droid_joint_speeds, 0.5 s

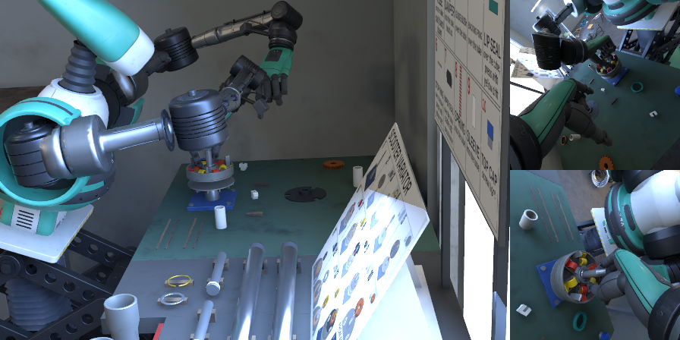R joints 118 -2 -89 82 137 -102 -129, 347 123 90, -15 25 -96, -85 -52 0, 2, tips 16 34 124, 16 57 125, 7 45 62, -11 43 56, -22 42 51. L joints 134 65 -98 92 137 -96 -75, 491 260 172, 1 0 -100, 34 94 0, 70, tips 15 12 123, 15 -102 125, 6 -43 74, -10 -41 66, -21 -39 60. Torso joints 93. Base. Camera 623 -1530 626, -9 94 -32, 99 7 -7

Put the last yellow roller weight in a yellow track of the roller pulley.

[0.00, 0.00, 0.00, 0.00, 0.00, 0.00, 0.00, 0.93, -0.003, -0.024, 0.006, -0.003, 0.024, 0.007, 0.000, 0.000, 0.000, 0.000, 0.000, 0.000, 0.000, 0.000, 0.000, -0.19, -0.50, -0.19, -0.34, 0.01, 0.50, 0.42, 0.62, 0.000, -0.042, -0.028, 0.000, 0.040, -0.026, 0.000, 0.000, 0.000, 0.000, 0.000, 0.000, 0.000, 0.000, 0.000, 0.000, 0.000, 0.000, 0.000]
